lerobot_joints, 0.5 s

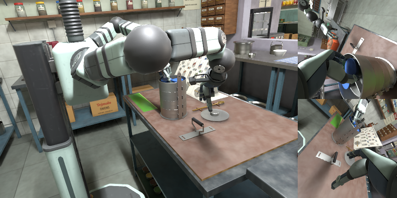R joints 140 72 41 105 51 -34 -116, 442 -309 976, 1 1 -100, 37 93 1, 81, tips 13 -10 103, 20 89 104, 5 90 105, -8 34 55. L joints 120 33 69 121 37 -2 -87, 437 7 995, 28 3 -96, -9 100 1, 33, tips 13 -8 105, 12 -71 105, 5 -37 55, -8 -34 49. Torso joints 719. Base. Camera 32 -829 1268, 32 87 -37, 92 -37 -9
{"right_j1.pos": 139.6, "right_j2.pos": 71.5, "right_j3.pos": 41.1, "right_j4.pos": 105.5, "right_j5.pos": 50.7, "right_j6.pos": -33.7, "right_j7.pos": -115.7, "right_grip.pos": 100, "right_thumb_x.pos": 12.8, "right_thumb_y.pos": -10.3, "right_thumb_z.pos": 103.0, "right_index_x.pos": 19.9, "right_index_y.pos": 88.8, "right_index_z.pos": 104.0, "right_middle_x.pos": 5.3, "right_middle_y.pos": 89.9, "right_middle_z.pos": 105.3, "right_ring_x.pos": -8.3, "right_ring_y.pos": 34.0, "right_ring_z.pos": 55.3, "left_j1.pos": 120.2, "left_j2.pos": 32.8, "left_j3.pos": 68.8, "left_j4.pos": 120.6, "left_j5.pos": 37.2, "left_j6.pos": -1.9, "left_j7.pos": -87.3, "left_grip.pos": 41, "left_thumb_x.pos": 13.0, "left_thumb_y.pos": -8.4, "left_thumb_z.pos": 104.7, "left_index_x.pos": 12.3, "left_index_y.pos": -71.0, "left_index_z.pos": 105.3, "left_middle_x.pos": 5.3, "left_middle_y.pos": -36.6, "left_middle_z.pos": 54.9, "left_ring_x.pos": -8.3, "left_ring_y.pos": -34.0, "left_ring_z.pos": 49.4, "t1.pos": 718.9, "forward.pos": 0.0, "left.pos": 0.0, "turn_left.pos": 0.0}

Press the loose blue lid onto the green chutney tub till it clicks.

{"right_j1.pos": 139.5, "right_j2.pos": 71.5, "right_j3.pos": 41.1, "right_j4.pos": 105.4, "right_j5.pos": 50.6, "right_j6.pos": -33.7, "right_j7.pos": -115.7, "right_grip.pos": 100, "right_thumb_x.pos": 12.5, "right_thumb_y.pos": -11.1, "right_thumb_z.pos": 103.3, "right_index_x.pos": 19.9, "right_index_y.pos": 88.7, "right_index_z.pos": 104.1, "right_middle_x.pos": 5.2, "right_middle_y.pos": 89.9, "right_middle_z.pos": 105.3, "right_ring_x.pos": -8.3, "right_ring_y.pos": 34.0, "right_ring_z.pos": 55.4, "left_j1.pos": 123.0, "left_j2.pos": 33.0, "left_j3.pos": 69.9, "left_j4.pos": 120.0, "left_j5.pos": 38.3, "left_j6.pos": -5.1, "left_j7.pos": -85.7, "left_grip.pos": 22, "left_thumb_x.pos": 13.9, "left_thumb_y.pos": -26.6, "left_thumb_z.pos": 102.6, "left_index_x.pos": 13.8, "left_index_y.pos": -53.0, "left_index_z.pos": 103.3, "left_middle_x.pos": 5.4, "left_middle_y.pos": -37.6, "left_middle_z.pos": 53.1, "left_ring_x.pos": -8.3, "left_ring_y.pos": -35.0, "left_ring_z.pos": 48.0, "t1.pos": 718.8, "forward.pos": 0.1, "left.pos": 0.2, "turn_left.pos": 0.0}
